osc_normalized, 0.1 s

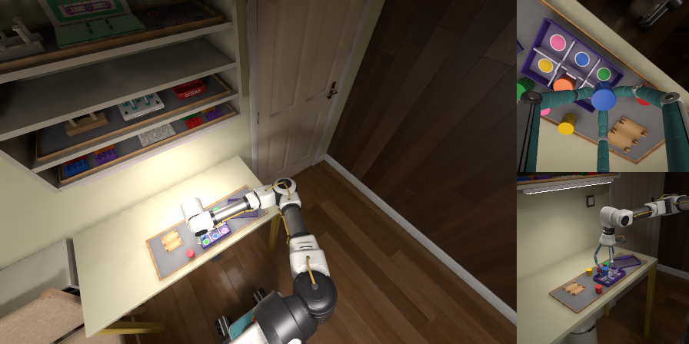R 516 -5 104, 9 8 -99, -14 99 6, 32, tips 0 -21 199, 20 12 199, -19 12 199. Camera 50 -45 1112, 51 -32 -80, -54 -84 0

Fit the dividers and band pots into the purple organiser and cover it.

[-0.003, -0.083, -0.036, 0.000, 0.000, 0.000, 0.81, 0.000, 0.000, 0.000, 0.000, 0.000, 0.000, 0.000, 0.000, 0.000]
